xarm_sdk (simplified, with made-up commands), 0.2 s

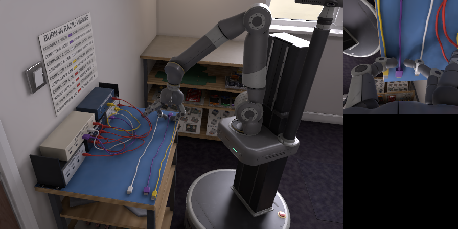R 355 -225 8, 8 -5 -99, 85 -52 10, 14, tips 0 -20 158, 30 125 157, 0 17 160, -30 121 161. Base. Camera 811 855 756, -34 -78 -52, -92 38 3
arm.set_servo_cartesian([355.5, -225.4, 8.1, 174.2, 0.1, 58.5])
arm.set_gripper_position(79)
arm.move_thumb(0.0, -20.1, 158.0)
arm.move_index(30.3, 125.0, 156.7)
arm.move_middle(0.0, 17.5, 160.3)
arm.move_ring(-30.3, 120.6, 160.8)
base.move(0.0, 0.0, 0.0)

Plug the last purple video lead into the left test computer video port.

arm.set_servo_cartesian([355.0, -225.0, 2.3, 174.1, 0.0, 58.5])
arm.set_gripper_position(80)
arm.move_thumb(0.0, -20.0, 158.1)
arm.move_index(30.3, 126.1, 156.2)
arm.move_middle(0.0, 17.8, 160.4)
arm.move_ring(-30.3, 124.0, 157.7)
